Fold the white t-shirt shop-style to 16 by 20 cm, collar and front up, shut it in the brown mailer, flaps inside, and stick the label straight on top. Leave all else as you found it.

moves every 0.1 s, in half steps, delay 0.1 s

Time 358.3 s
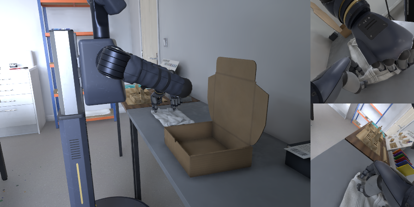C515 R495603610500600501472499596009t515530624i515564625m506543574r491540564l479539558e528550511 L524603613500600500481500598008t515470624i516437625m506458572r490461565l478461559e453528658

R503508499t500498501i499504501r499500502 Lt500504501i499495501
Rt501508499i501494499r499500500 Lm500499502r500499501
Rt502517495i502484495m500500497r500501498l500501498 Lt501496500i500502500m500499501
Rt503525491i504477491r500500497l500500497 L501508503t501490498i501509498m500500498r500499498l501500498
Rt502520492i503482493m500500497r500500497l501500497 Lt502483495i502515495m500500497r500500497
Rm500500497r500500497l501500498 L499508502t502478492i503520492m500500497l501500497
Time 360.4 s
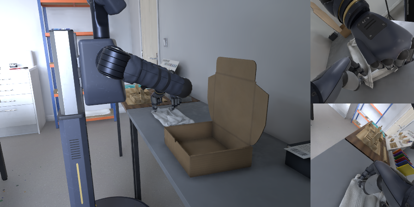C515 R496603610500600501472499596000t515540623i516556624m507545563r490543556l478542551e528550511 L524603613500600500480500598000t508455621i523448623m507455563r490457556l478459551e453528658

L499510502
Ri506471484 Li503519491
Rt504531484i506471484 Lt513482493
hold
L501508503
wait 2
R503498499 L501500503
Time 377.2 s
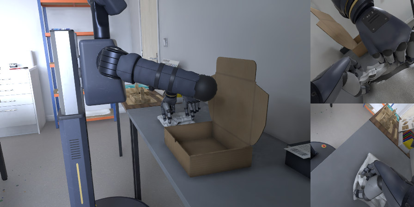C515 R512598539507597476472525593031t515515624i515578625m506544574r490540566l479539560e540540452 L543597549507597476473525593030t515484625i515422625m506456574r490460566l478461559e483538639

R505498482 L505496482498500499500e514494490
R506494483 L505496482
R506494483 L505494482
R505492482 L505492482
R505490482 L505490482
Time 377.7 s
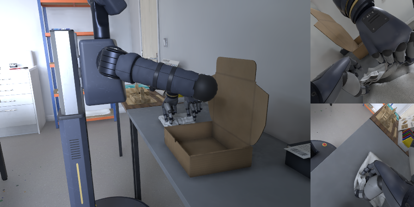C515 R514597534508597475473526593031t515515624i515578625m506544574r490540566l479539560e539538447 L544596544508596475473526593030t515484625i515422625m506456574r490460566l478461559e487537636

R506490483 L504490483
R505490484 L504490483
R504490483 L506490483
R505492482 L506492483
R506496480 L505494482
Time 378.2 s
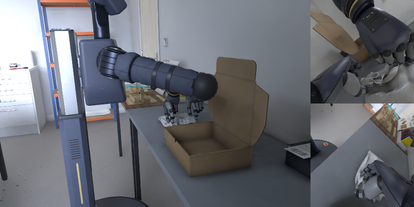C515 R515594529508597475473526593031t515515624i515578625m506544574r490540566l479539560e538536441 L546594539507597475473526593030t515484625i515422625m506456574r490460566l478461559e490535633

R506498480 L505496482
R505498482 L507498481
R505500482 L506500480
R505502482 L505502482e514492485
R504498486 L504498486e512490489
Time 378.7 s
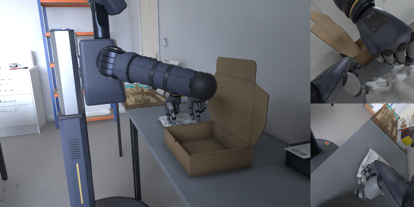C515 R517593524508597475473526593031t515515624i515578625m506544574r490540566l479539560e536535435 L547593534507596475473526593030t515484625i515422625m506456574r490460566l478461559e493534630

R504492490 L502492489
R503486495 L500486496
R501482498 L501480498
R498480499 L500478500
R499480497e503482499 L500480500
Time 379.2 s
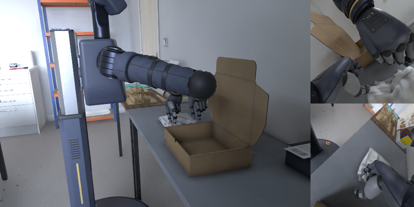C515 R517590522508597475473526593031t515515624i515578625m506544574r490540566l479539560e535533434 L548590532508596475473526593030t515484625i515422625m506456574r490460566l478461559e494532629

R501482498 L500484500
R500488500 L501488498
R500494500
L500498500
hold
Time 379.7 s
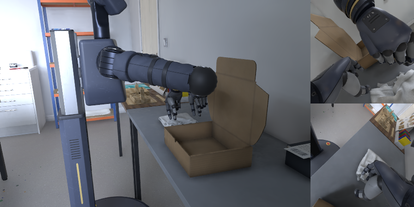C515 R518587521508597475473526593031t515515624i515578625m506544574r490540566l479539560e536530433 L548586531508597475473526593030t515484625i515422625m506456574r490460566l478461559e495530629

hold
R500502507505500503500t500501500 L497502505506500502500
R500504514513500506500i500499500 L494504510514500504500t500499500i500501500
R500506522520500506500 L492506516519500507500
R502508527525500506500t500501500 L492508521525500509500t500498500
R501508529528500508500t500506500i501495500m500500499r500500499l500500499 L489510524528500508500t500499500
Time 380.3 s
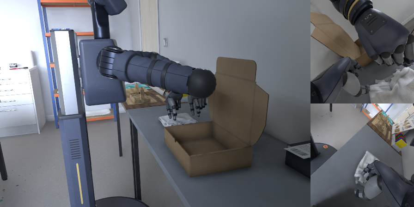C515 R518588526504599486472514595030t515516624i515578625m506544574r490540566l479539560e533534431 L546588535504599486472514595029t515484625i515423625m506456574r490460566l478461559e497524628

R501510529527500510500t500501500i501500500m499500500r499500500l500499500 L489510524528500508500t500499500i500501500e515452484
R501512529525500509500t500507499i500493499m500500499r500500499l500500499 L491510522526500507500
R501516529522500507500t500498500i500501500m500500501r500500501l500500501 L492514521522500507500
R499530523514500504500 L492530521514500504500
R497544519 L492544516
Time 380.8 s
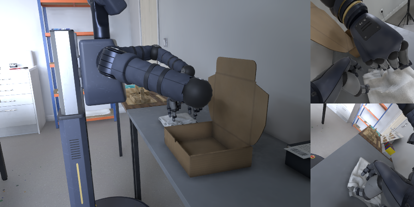C515 R518592534497600509472491596024t515520624i515574625m506544574r490540566l479539560e531541429 L543592542497600509472490596028t515483625i516424626m506456574r490460566l478461559e499516624

R498542515 L494542513
R498532511l500500499 L496532510
R498516506 L498516503
hold
L500500500
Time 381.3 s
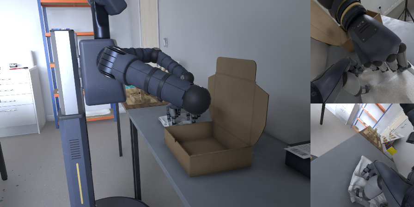C515 R517600538496599510472490595027t515517624i516576625m506544575r490540567l478539559e531545432 L542600545497599510472489595028t515483625i516424626m506456574r490460566l478461559e499521625

hold
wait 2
R498502499
R498504499 L500504500
R500504500 L500506500
R502504501 L499506502
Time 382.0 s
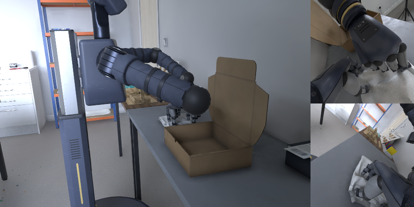C515 R517601537496599510472489595028t515517624i516576625m506544575r490540567l478539559e530545432 L542601545497599510472489595028t515483625i516424626m506456574r490460566l478461559e499521625

R499504502 L499504502
R499504502 L500504500i499500500
R500504500i499500500 L500506500
R500504500
R500504500 L499504502
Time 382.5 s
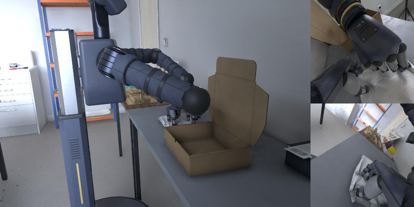C515 R517602538496599510472489595027t515517624i515576625m506544575r490540567l478539559e530546432 L542602545497599510472489595028t515483625i515424625m506456574r490460566l478461559e499522625

R500504500 L499506502
R500506500
L501506503
R500506500t500505500i500496500m500500499r500500499 L501508503t500495499i500504499
Rt501515498i502486498m500500497r500500497l501500498 Lt500489498i501510498m500500497r500500498l501500498
R502508501t502523495i503478495 Lt501484497i502516497r500500497
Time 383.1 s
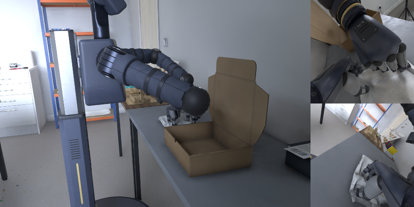C515 R517602538497599510472490595024t515520624i515574625m506544574r490540566l478539559e530546432 L542602545497599510472490596024t515480624i515426625m506456574r490460566l478461559e499522625

Rm500500497r500500497l501501497 Lm500500497r500500497l501500497
Rt500507499i500492499m500500497r500500497 L499506502t500494499i500505500m500500497r500500497
R498504499t500500501i500499501m500500497r500500497l501500498 L499506502t500499500i500500501m500500497r500500497l501500498
R500506500t499498501i499501501m500500497r500500497l500500498 L499508502t500500501i500499501m500500497r500500497l500500498
R500508500t500499501m500500497r500500497l500500498 Lt500500501i500498501m500500497
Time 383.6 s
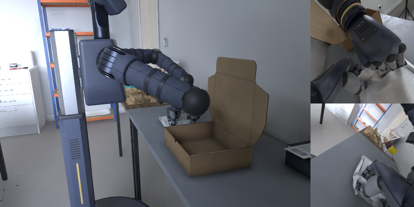C515 R517603538497599510472489595003t516534622i516560623m506544569r490540561l479540555e530546432 L542602545497599510472490595009t516470623i516437624m506456569r490460561l479461555e499522625

Rt500499501i499501501r500501498l500501498 Lt500501501i499498501r500499499l500499499
Rt500498501i500502501r500502500l500501500 L499510502m500500501r500499500l500499500
Rt500497501i500503501m500500501 Li499497501r500499501l500500501
Rt500494501i499506501m500500502r500500502l501499502 L501510503t500503500i500494501m500500502r500500503l500500502
Rt500490501i499510501m500498504r500498504l501498503 Lt500506501i500491502m500500502r500500504l500501504
Rt500489501i499510501m500500507l500499502 Lt500507501i499490502m500500502r500500504l500501504
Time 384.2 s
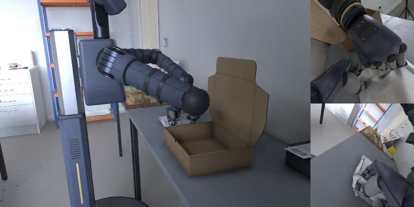C515 R517603538497599510472489595008t515531623i516563624m506544568r491541561l479540555e530546432 L542603545497599510472490595012t515473624i516436624m506456568r490459562l478460556e499523625

Rt500490501i499509501r500499503l500500502 Lt500507501i499490502m500500502
Rt500490501i500507501l500500502 Lt500505500i499489502m500500502r500500502
Rt500491501i500506501r500500502 Lt500504500i499488502m500500502
Rt501491501l500500502 Li498487502m500500502
Rt501491501r499501501 Li498486502m500500502
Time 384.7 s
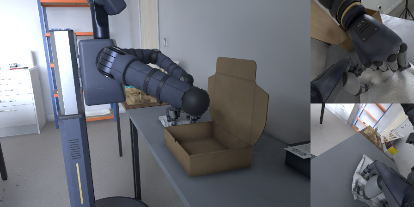C515 R517602538497599510472489595020t515523624i515574625m506544574r491539565l479539559e530546432 L542602545497600510472490596021t515480624i516432625m506457572r490459566l478461559e499523625

Rt501491501 Li498486501m500500502
Rt500502500i500496499 L501510503t500499500i499489501m500500502
Rt501515498i501484497m500500498r500501498l500500498 Li499490501
Rt502526493i503473492m500500497r500500497 L500510500t500494499i500503500
R503506499t503528490i504472490m500500497r500500497l501500497 Lt501486497i502513498m500500497r500500498l501499498
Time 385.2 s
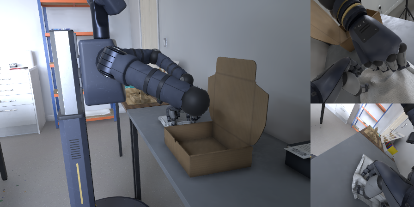C515 R517603538497599510472490595002t515535622i516561623m506544572r490540564l478539558e530546432 L542602545497600509472490596021t515478624i515429625m506457574r490459566l478461559e499523625

Rt502515495i503485495m500500497r500500497 Lt502479495i503520495r500500497
R501506498t500506499i501493499m500500497r500500497l501501498 Lt501484496m500500497l501499497
R500508500t500503500i500497500m500500497r500500497l501501498 Lt500493499i500506499m500500497r500500497
Rt500501500i500498500m500500497r500500497l500500498 L501508503t500497500i500501500m500500497r500500497l500500498
Rt500501501i500499501m500500497r500501497l500500498 Lt500499501i500500501m500500497r500500497l500500498
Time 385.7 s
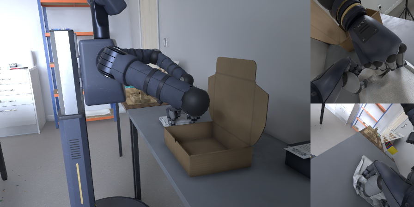C515 R517603538497599510472489595001t516536622i516559623m507544567r490540560l479540554e530546432 L542603545497599510472490596004t516468623i516440623m507457569r490459561l479460555e499523625

Rt500499501i500501501m500500497 Li500499501m500500497r500500497l500500498
Rm500501499r500502500 L501510503t500500501i499499501m500499498r499499498l500499498
Rm500500502r500501501l500500501 Lm500499500r499499500l500499500
Rt500499501i500502501 Lt500501500i499498501l500500501
Rt499495501i499505501r500500503l500500502 Lt500503500i499495501m500501503r500500503l501501502
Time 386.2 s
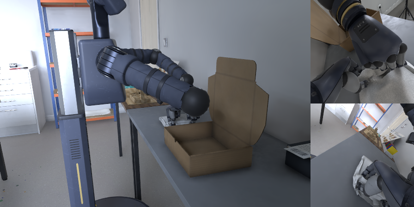C515 R517603538497599510472489595002t515535623i516560624m507544567r490542559l478540554e530546432 L542603545497599510472490595007t515469624i516440624m507456567r490459559l478459554e499523625

Rt500491501i499508501m500500502r500500504 Lt500505500i499492501m500501505r500501505l500501503
Rt500490501i499509501m500498505r500500504l501498503 Lt500505500i499491501m500500504r500500504l500500503
Rt500490501i499508501r500500503l501498503 Lt500505501i499490502m499499504r500499503l500500503
Rt500491501i499507501m500499503 Lt500504501i499490502m500500502r500500502
R501508498t500491501m499501502r500500502l500500502 Lt500504501i499489502m500500502
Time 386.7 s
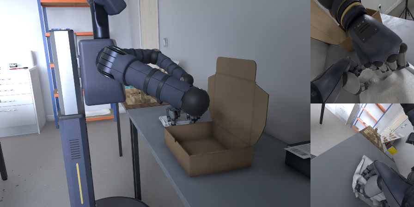C515 R517603538497599510472489595012t515528623i515568625m507542572r490541564l479538558e530546432 L542603545497599510472490595014t515475624i516436624m506457572r490459565l478460558e499523625

Rt500491501i500505501r500499501 Li499489502m500500502r500501501l500501501
Rt500501500i500498500r500499501l500501501 Lt500499500i499494502
Rt501511498i502489497m500501499r500499499l500501499 Lt500494499i499499501
Rt502522494i503479493m500500497r500500497l501501498 Lt501488498i501505499m500500498r500500498l501500498
Rt503526491i504474490m500500497l501500497 L501510503t501484496i501510497m500500497r500500497
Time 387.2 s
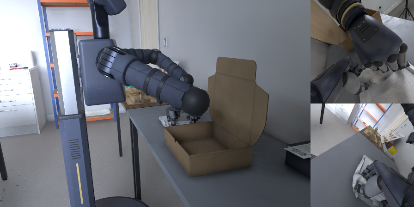C515 R517603538497599510472489595001t516536622i517561623m506543572r490540564l479539558e530546432 L542602545497600510472490596010t515472624i516436624m506457574r490460565l478461559e499523625

R503508499t503523490i504477490m500500497r500500497l501500497 Lt502481494i502515495m500500497r500500497l501499497
Rt502519492i503480492m500500497r500500497 Lm500500497r500500497
Rt502515494i503484495m500500497r500500497l500500498 L499510502t501488496i501509497m500500497r500500497l501499498
R503508499t501510497i502490497m500500497r500500497l500500498 Lt501491498i501507499m500500497r500500497l500500498
R503510499t501509498i502491498m500500497l500501498 Lt501486496i502512497m500500497r500500497l500500498
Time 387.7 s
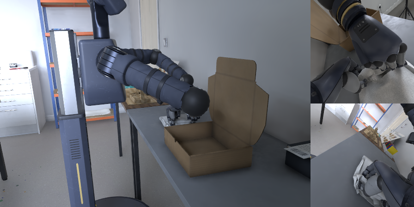C515 R517603538497599510472489595000t516538622i517559623m506543567r491540559l479539554e530546432 L542603545497599510472490595002t515466623i516441623m507456568r490460561l479460555e499523625

Rt500505499i500494499m500500497r500501497l500501498 Lm500500497l500500498
R501510498t500508498i500491498m500501498 Lt502482494i503515494m500500497r500499497l500499498
Rt500508498i500492498l500501499 Lt502484495i502513495m500500497l500499498
Rt501515495i502486495m500501499r499502499 Lt502480492i503517493m500499498
R503510499t502519493i503482493 Lt502479492i503518493m500499498r500499499l500499499
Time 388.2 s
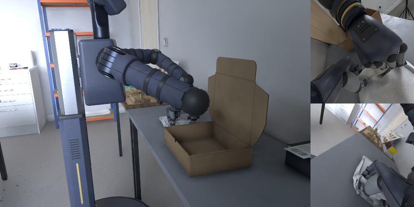C515 R517603538497599511472489595000t515537623i516558624m506544563r490542556l479541551e530546432 L542603545497599510472490595001t516465623i517442624m507456564r490459557l478459551e499523625

Rt503527488i505475488m500501500 Lt502478492m500499499
Rt503528486i505473486m500501500 Li502518492r500498499
Rt504529486i506472486 Lt502478491i501519492
R501508498l500501499 Lt502478491
hold
R503510499t504530485 Li504520492r499500500
Ri506471485
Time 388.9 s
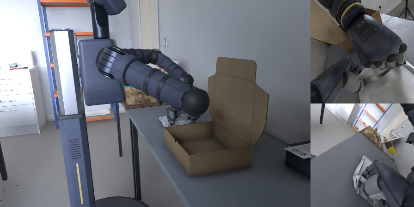C515 R517603538497599510472489595000t516538623i516558624m506545563r490543556l478542551e530546432 L542603545497599510472490595001t515464623i516442624m507455563r490457556l478458551e499523625

Lt502477491
R503508499
Li494517492
hold
Li497519492
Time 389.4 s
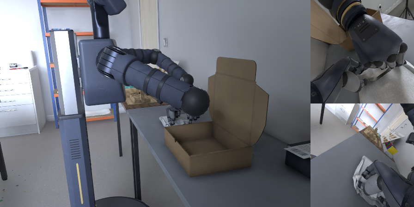C515 R517603538497599510472489595000t516538623i516557624m506545563r490543556l478542551e530546432 L542603545497599510472490595000t514465623i518443624m507455563r490457556l478458551e499523625

R503508499 Lt505476491i504520492
Li504520491
Li504520491
Lt506475490
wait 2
R502500501 L502502504
R502492501 L501494506
R501480503 L501484506
R498470503 L501472506
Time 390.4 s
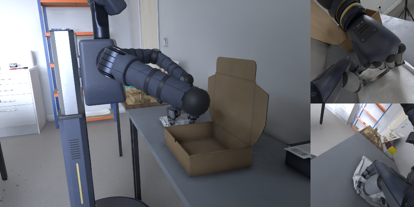C515 R517601538496599510472489596000t515538623i516557624m506545563r490543556l478542551e531545432 L542602545497599510472489595000t512465624i516443624m507455563r490457556l478458551e498522626

R497468505t504531485 L500466504
R497468508 L498468506
R497468508i506471485 L497470508
R497470508 L497470508
R497476508 L497474508
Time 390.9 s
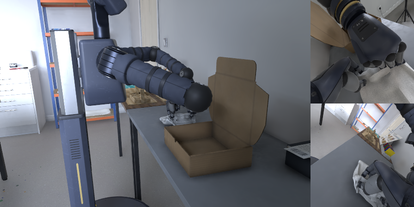C515 R516592540496599510472489596000t515539623i516558624m506545563r490543556l478542551e533542434 L542593547497599510472489595000t512465624i516443624m507455563r490457556l478458551e496517628

R498482506i506470484e504498505 L498480506e497484505
R499490502e503494502
hold
R500500500
hold
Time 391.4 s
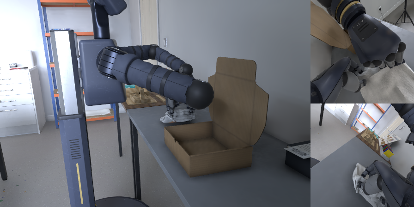C515 R516589541496599510472490596000t515538623i516557624m506545563r490543556l478542551e533541435 L541589548497599510472489595000t512465624i517443624m507455563r490457556l478458551e496515629

hold
hold
R497488508 L497486508
R495472516 L495472516
R489458524 L492458523
R489450529 L489448529
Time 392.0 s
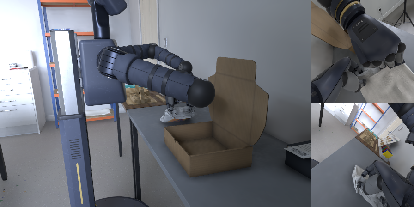C515 R515584544496599510472489595000t515538623i516557624m506545563r490543556l478542551e536539438 L540584551497599510472489595000t512465624i517443624m507455563r490457556l478458551e493513632

R490446531 L490444531e475472524
R488446530 L490444531e472470525
R488444526497500498500 L490442527496500500500e469476526
R488440523492500497500 L488442523493500500500
R486440522490500496500t504531484 L486440522491500499500
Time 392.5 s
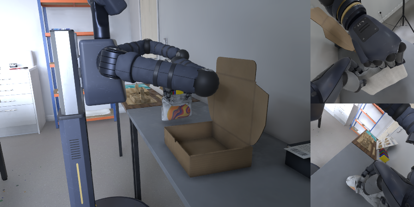C515 R512568551498600507472493596000t515538623i516557624m506545563r490543556l478542551e542532449 L537568559497600507472492596000t512465624i517443624m507455563r490457556l478458551e485506640

R486440522490500496500 L489440521490500496500
R487440517492500497500 L489440517490500496500
R490438512494500498500 L490440512494500498500e473478516
R492438502497498498500 L492438502
R494436491e502454504 L494436491e499484497
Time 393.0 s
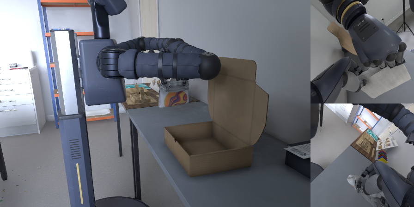C515 R509551555500600500472500596000t515538623i516557624m506545563r490543556l478542551e545520459 L535551562500600500472500596000t512464623i517443624m507455563r490457556l478458551e478501645

R493436488500500500500 L496436488499500502500e499474494
R495440490 L495440490e498466492
R495450492 L495450492500500500500e498472492
R497462493 L497462493
R498480496 L499480497
